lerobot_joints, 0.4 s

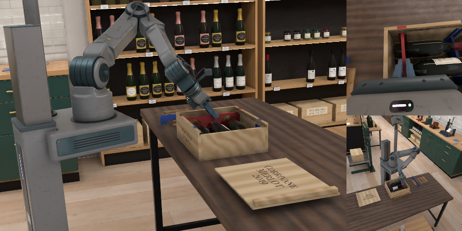R joints -39 61 -71 142 -49 -58 -107, 479 -148 906, 59 -18 -79, -28 -96 1, 9. Torso joints 552. Base. Camera -413 -1408 1306, 48 84 -25, 86 -50 -5
{"j1.pos": -38.8, "j2.pos": 60.5, "j3.pos": -70.5, "j4.pos": 142.5, "j5.pos": -49.0, "j6.pos": -57.9, "j7.pos": -107.1, "grip.pos": 8, "t1.pos": 551.8, "forward.pos": 0.0, "left.pos": 0.0, "turn_left.pos": 0.0}

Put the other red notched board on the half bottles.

{"j1.pos": -38.6, "j2.pos": 61.0, "j3.pos": -70.1, "j4.pos": 142.5, "j5.pos": -48.2, "j6.pos": -58.2, "j7.pos": -107.3, "grip.pos": 0, "t1.pos": 551.6, "forward.pos": 0.0, "left.pos": 0.0, "turn_left.pos": 0.0}
